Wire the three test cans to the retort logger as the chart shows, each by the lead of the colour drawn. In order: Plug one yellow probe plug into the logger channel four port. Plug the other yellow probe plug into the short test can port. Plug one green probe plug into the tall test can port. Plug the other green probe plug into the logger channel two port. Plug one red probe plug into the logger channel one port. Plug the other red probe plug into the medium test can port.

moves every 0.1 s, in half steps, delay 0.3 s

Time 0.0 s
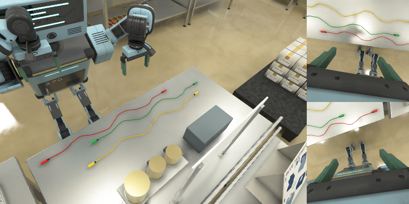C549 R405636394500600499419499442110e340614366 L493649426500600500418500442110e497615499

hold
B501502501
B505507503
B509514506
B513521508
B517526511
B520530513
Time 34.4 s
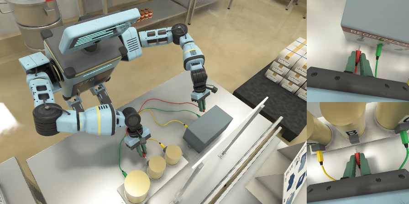C549 R509715352530589465425500434012e416654355 L592716425530589465425500434013e553649516

R510500488 L508500488
L507498492
hold
hold
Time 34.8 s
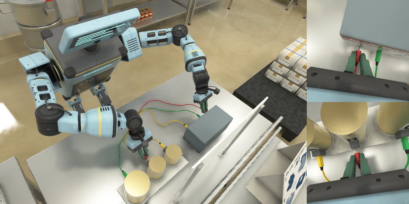C549 R511715349530589466425500434012e418655355 L595716423531589465425500434013e553650513

hold
R508498491 L508500491
R514500483e508494507 L513500485
R517500480e508496507 L516500482
R516500482 L514500481
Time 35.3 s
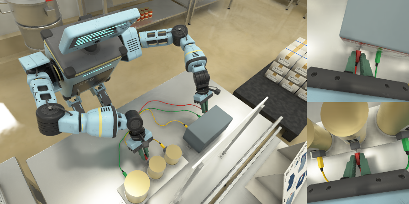C549 R511715349530589466425500434012e418655355 L595716422530589465425500434013e553650512

R516500482 L514500481
hold
hold
R504500495 L504500495
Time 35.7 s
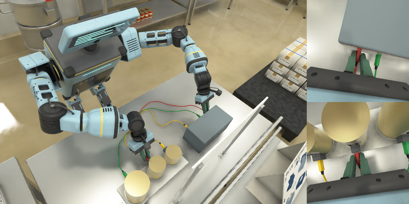C549 R513715347529589466425499434012e420655357 L597716421530589466425500434013e553650509

R499500502 L499500502
R497500503 L496500502
hold
hold
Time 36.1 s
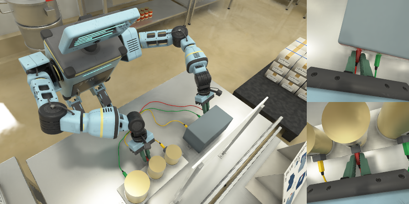C549 R513715347530589466425500434012e420655356 L597716421530589465425500434013e553650509

R497498503500500500519 L497500500500500500519
hold
hold
hold
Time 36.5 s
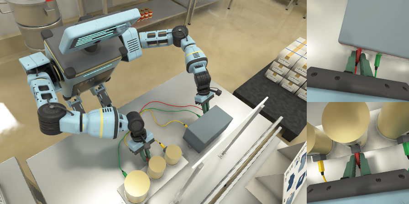C549 R513715347530589465425500434014e419655356 L597716421531588465425500434014e553650510

hold
hold
R495480506 L495478509
R485456514 L487456518
R472436523 L481436534
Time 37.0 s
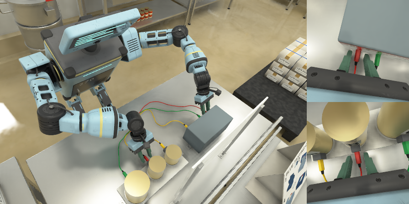C549 R512715347530589465425500434031e419655356 L596716421531588465425500434032e553650510

R455430530 L477430549
R442430534 L475430563
R432436536 L476438574502500501500
R429446537 L476446577
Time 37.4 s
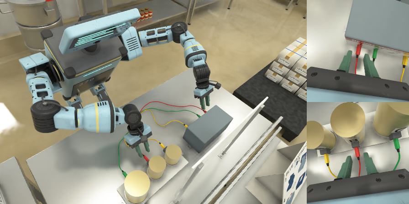C549 R508705351531589465425500434031e416650355 L593706426531588465425500434032e552647516

R434454533 L478456571
R448466527502500501500 L483468557
R463476518e469480500 L489478541
R481488507 L495488522
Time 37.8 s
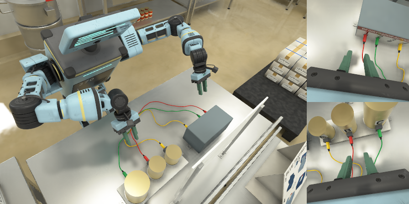C549 R493692358531588465425500434031e404642353 L588693441531588465425500434032e549645532

hold
hold
hold
hold
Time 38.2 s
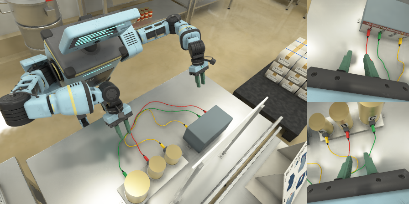C549 R487687361531589465425500434031e397638352 L585689448531588465425500434032e547647541

hold
hold
hold
hold
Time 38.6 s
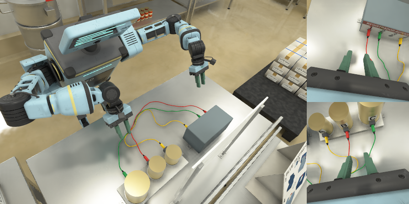C549 R487687361530589465425500434031e397638352 L586689448531589465425500434032e547647541

hold
hold
hold
hold
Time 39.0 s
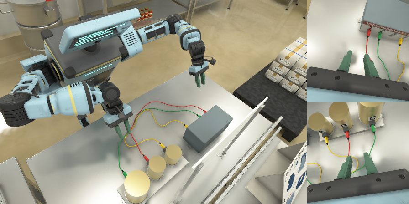C549 R487687361530589465425500434031e397638352 L586689448531589465425500434032e547647541

done
